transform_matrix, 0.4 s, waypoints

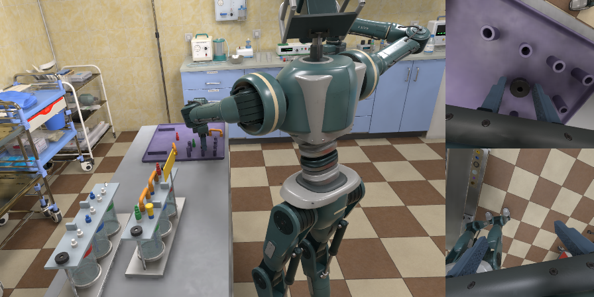R 281 -386 340, 0 0 -100, 0 -100 0, 110. L 587 110 21, 0 0 -100, -92 39 0, 44. Base. Camera -660 777 731, 75 -47 -46, -55 -83 -5
right matrix: 1.000 0.000 0.000 0.281 0.000 -1.000 0.000 -0.386 0.000 0.000 -1.000 0.340; gripper: 0.110
left matrix: -0.389 -0.921 -0.003 0.587 -0.921 0.389 0.001 0.110 0.000 0.003 -1.000 0.021; gripper: 0.044
base: 0.000 0.000 0.000

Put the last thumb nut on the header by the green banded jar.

left matrix: -0.389 -0.921 -0.001 0.587 -0.921 0.389 0.001 0.110 -0.001 0.001 -1.000 0.021; gripper: 0.026
